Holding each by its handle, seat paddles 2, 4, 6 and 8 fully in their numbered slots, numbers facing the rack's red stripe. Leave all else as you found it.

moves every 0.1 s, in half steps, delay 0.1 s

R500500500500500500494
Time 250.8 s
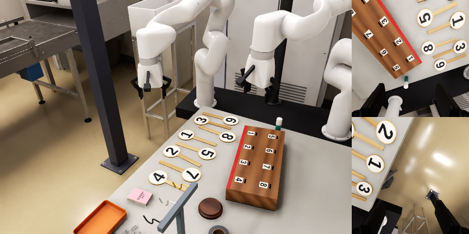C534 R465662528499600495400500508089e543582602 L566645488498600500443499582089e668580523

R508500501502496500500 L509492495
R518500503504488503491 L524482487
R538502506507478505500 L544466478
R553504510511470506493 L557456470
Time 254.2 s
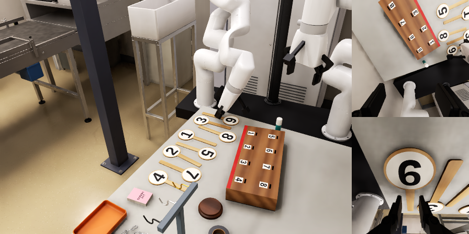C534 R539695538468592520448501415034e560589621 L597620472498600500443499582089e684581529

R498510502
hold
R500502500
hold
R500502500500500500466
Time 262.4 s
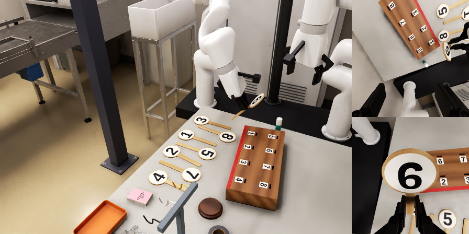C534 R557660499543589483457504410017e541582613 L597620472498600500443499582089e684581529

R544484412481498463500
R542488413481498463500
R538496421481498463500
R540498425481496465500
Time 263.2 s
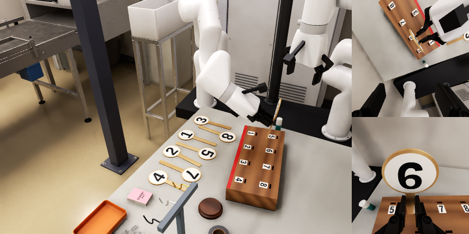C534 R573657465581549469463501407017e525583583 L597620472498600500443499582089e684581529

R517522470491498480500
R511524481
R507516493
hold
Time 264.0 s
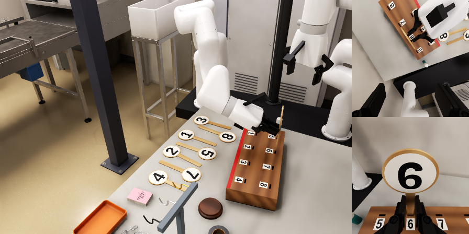C534 R576661460587538467465500406017e520588572 L597620472498600500443499582089e684581529

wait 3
R498504502
R498508502
R498512500
R500512500
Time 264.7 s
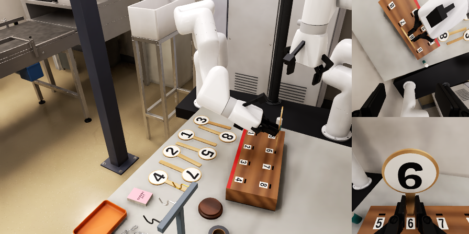C534 R576662460587538467465500406017e519588572 L597620472498600500443499582089e684581529

R500510500
R500508500
R500508500
R500506500
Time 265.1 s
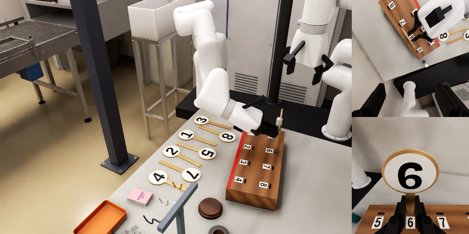C534 R576664460587538467465500406017e519588571 L597620472498600500443499582089e684581529

hold
hold
hold
R500514500
R500526500
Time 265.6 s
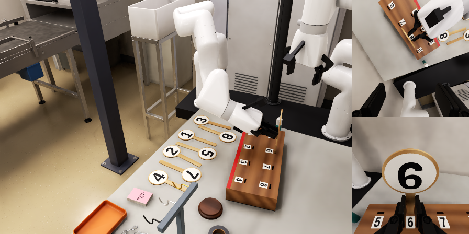C534 R576665460587538467465500407017e519589571 L597620472498600500443499582089e684581529

R502540500
R500540500e485514479
R500538500
R498530500
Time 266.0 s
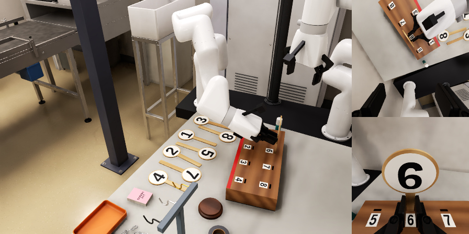C534 R576673460587538467465500406017e517591567 L597620472498600500443499582089e684581529

R500520500
R500514500
hold
hold
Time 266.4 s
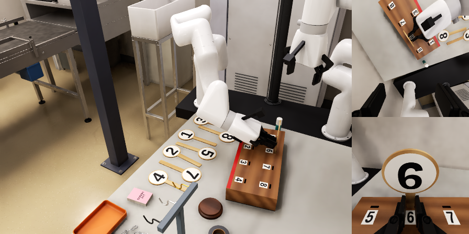C534 R576676460587538467465500406017e516592565 L597620472498600500443499582089e684581529

hold
hold
R500502500500500500517
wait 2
R500498500
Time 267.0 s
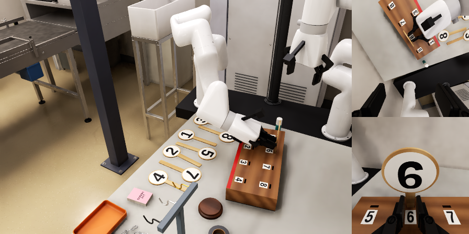C534 R576677460587537467465500406030e515593565 L597620472498600500443499582089e684581529

hold
hold
hold
R484496510503502507500
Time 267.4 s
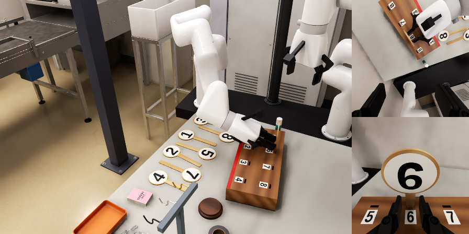C534 R576677460587537467465500406034e515592565 L597620472498600500443499582089e684581529

R468490521508502513500
R457488530513504522500
R458494536518506531500
R459494542519506535500
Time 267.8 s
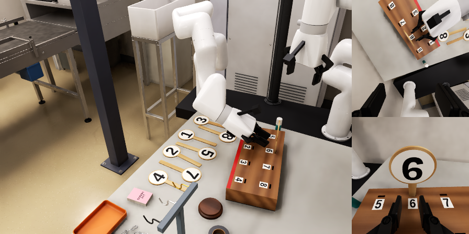C534 R569675464581549468462502407034e518589571 L597620472498600500443499582089e684581529

R455496546519506537500
R452500549521506536500
R455500554521506536500
R453500558521506536500
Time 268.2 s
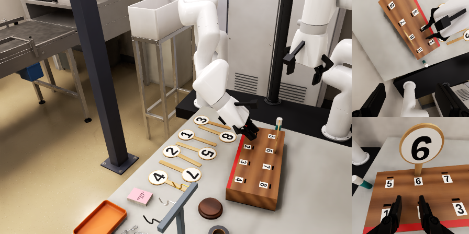C534 R560675474565571473457505410034e524583582 L597620472498600500443499582089e684581529

R452502560519506535500
R452506562521504538500
R452508560521504538500
R452510560521506536500
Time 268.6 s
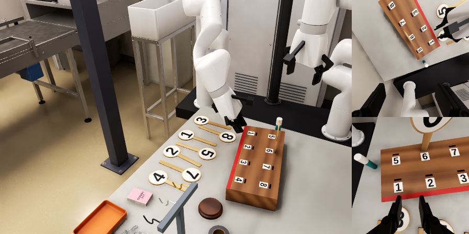C534 R550675486544588481452505412034e529581594 L597620472498600500443499582089e684581529

R454510560521506536500
R459514558521506536500
R461516555521506538500
R464520551523506538500
